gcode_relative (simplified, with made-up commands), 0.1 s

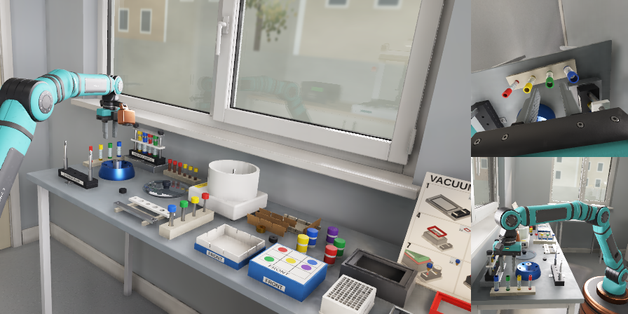R 926 260 123, 0 0 -100, 98 -20 0, 36. Camera -383 -913 533, 89 38 -26, 41 -90 10

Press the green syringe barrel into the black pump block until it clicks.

G91 G1 X-0.1 Y-0.2 Z-11.1
